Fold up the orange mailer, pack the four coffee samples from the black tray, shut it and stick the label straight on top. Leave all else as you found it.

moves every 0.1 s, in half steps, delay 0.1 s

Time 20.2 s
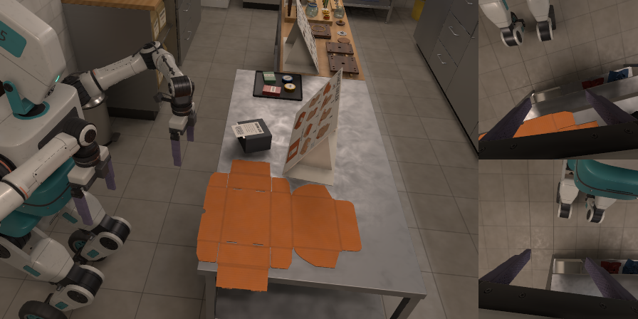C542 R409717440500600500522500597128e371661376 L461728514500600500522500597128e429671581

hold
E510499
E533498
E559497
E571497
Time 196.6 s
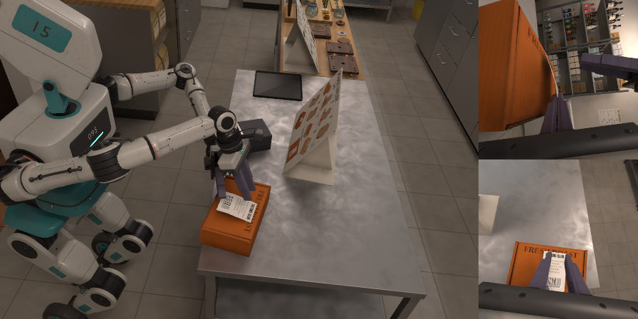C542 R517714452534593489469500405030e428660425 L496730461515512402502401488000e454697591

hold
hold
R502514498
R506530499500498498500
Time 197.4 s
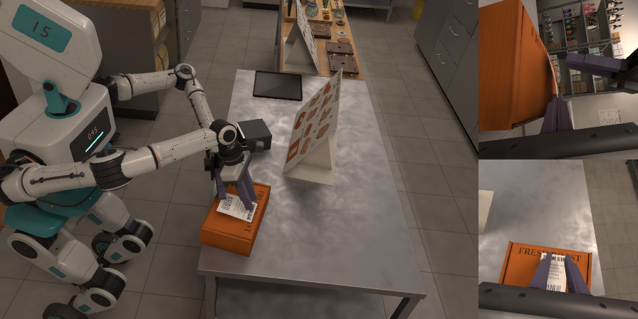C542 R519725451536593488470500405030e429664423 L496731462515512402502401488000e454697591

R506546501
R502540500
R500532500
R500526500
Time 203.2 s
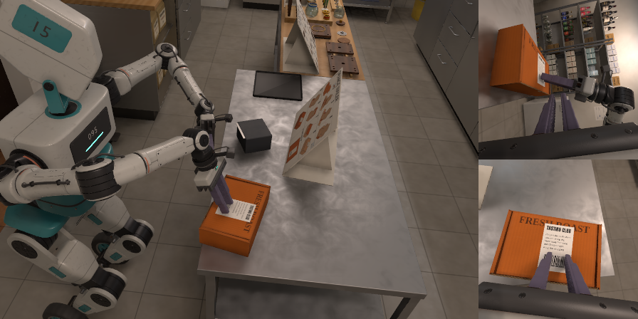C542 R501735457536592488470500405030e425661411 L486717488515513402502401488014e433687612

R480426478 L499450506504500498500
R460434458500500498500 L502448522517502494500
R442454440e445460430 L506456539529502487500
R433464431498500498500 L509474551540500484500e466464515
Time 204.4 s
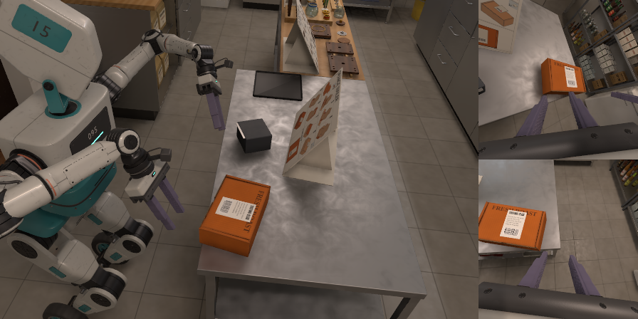C542 R464708420543589487471500404050e387650374 L492703518527568432478436426051e423675617

R473488469 L506498523517500494500
R485494484498500500500 L503500512
hold
hold
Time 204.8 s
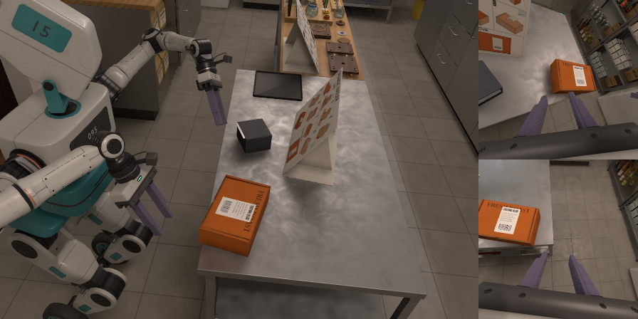C542 R459705414543589487471500404050e379652369 L493702523530574440476445420051e424673616

hold
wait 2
L498502498
hold
hold
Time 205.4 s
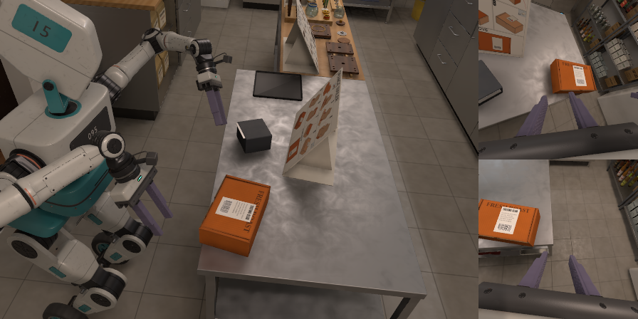C542 R459705414543589487471500404050e379652369 L493702522530574440476445420051e424673616

hold
hold
hold
hold
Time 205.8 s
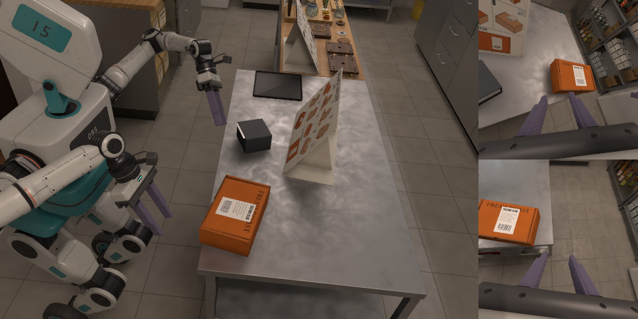C542 R459705414543589487471500404050e379652369 L493702522530574440476445420051e424673616

hold
hold
hold
hold
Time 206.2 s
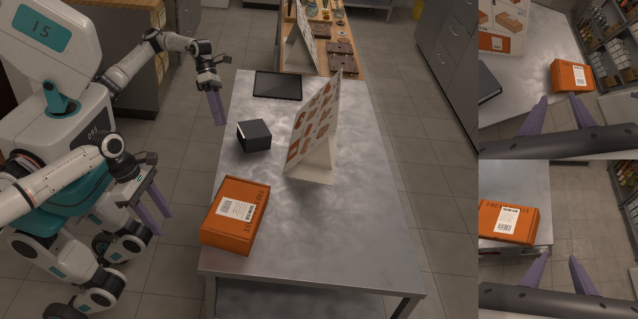C542 R459705414543589487471500404050e379652369 L493702522530574440476445420051e424673616

done
